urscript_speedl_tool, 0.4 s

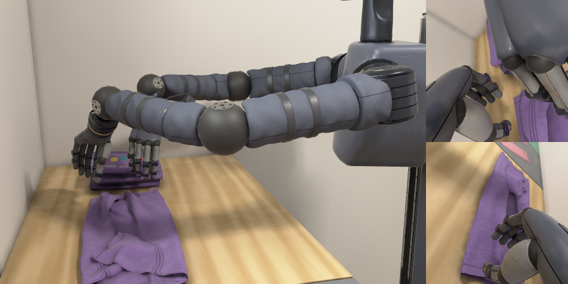R -160 351 1172, -9 100 -2, 7 -1 -100, 37, tips 15 21 124, 21 73 125, 4 73 125, -13 73 121, -28 75 109. L -292 349 1138, -20 98 -5, 40 4 -91, 37, tips 15 -21 124, 21 -73 125, 4 -73 125, -13 -74 122, -28 -76 109. Base. Camera 1226, 0 23 97, 100 2 0

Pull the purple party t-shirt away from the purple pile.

speedl(in_tool([0.014, -0.102, -0.003, 0.01, -0.01, 0.16]), a=5) # right
rq_move(157) # right
set_thumb([0.000, 0.000, 0.000]) # right
set_index([0.000, 0.000, 0.000]) # right
set_middle([0.000, 0.000, 0.000]) # right
set_ring([0.000, 0.000, 0.000]) # right
set_little([0.000, 0.000, 0.000]) # right
speedl(in_tool([0.049, -0.113, -0.006, 0.03, 0.00, 0.15]), a=5) # left
rq_move(155) # left
set_thumb([0.000, 0.000, 0.000]) # left
set_index([0.000, 0.000, 0.000]) # left
set_middle([0.000, 0.000, 0.000]) # left
set_ring([0.000, 0.000, 0.000]) # left
set_little([0.000, 0.000, 0.000]) # left
set_base([0.000, 0.000, 0.167])
